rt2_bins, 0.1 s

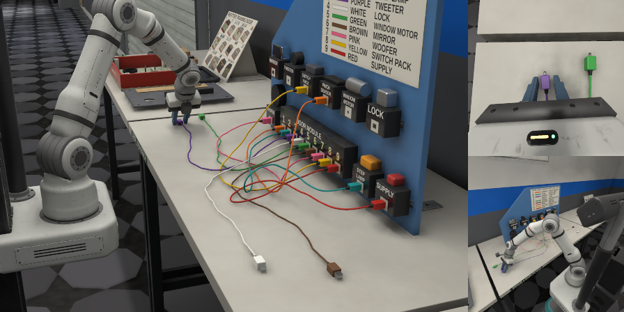R 460 430 16, -4 52 -85, 100 9 1, 30. Base. Camera 36 -1516 604, 29 90 -34, 95 -31 -1

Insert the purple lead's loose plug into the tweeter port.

0 128 128 128 128 128 128 255 128 128 128
